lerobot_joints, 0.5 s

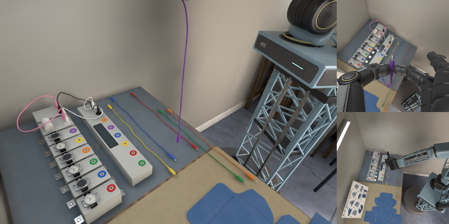R joints 3 12 37 114 129 -60 3, 641 146 553, 41 -43 -81, -56 -82 15, 4, tips 0 -16 159, 30 89 178, 0 11 161, -30 89 178. Torso joints 694. Base. Camera 756 662 612, -22 -76 -61, -97 21 9
{"j1.pos": 3.4, "j2.pos": 12.3, "j3.pos": 37.1, "j4.pos": 113.9, "j5.pos": 128.6, "j6.pos": -60.3, "j7.pos": 2.7, "grip.pos": 2, "thumb_x.pos": 0.0, "thumb_y.pos": -16.4, "thumb_z.pos": 158.5, "index_x.pos": 30.3, "index_y.pos": 89.2, "index_z.pos": 178.3, "middle_x.pos": 0.0, "middle_y.pos": 10.6, "middle_z.pos": 161.0, "ring_x.pos": -30.3, "ring_y.pos": 89.2, "ring_z.pos": 178.3, "t1.pos": 693.9, "forward.pos": 0.0, "left.pos": 0.0, "turn_left.pos": 0.0}

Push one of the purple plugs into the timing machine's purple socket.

{"j1.pos": 7.2, "j2.pos": 5.9, "j3.pos": 36.1, "j4.pos": 120.4, "j5.pos": 131.4, "j6.pos": -55.4, "j7.pos": -0.8, "grip.pos": 0, "thumb_x.pos": 0.0, "thumb_y.pos": -5.3, "thumb_z.pos": 151.5, "index_x.pos": 30.3, "index_y.pos": 93.6, "index_z.pos": 176.5, "middle_x.pos": 0.0, "middle_y.pos": -5.4, "middle_z.pos": 150.9, "ring_x.pos": -30.3, "ring_y.pos": 93.9, "ring_z.pos": 176.5, "t1.pos": 693.9, "forward.pos": -0.2, "left.pos": 0.0, "turn_left.pos": 0.0}
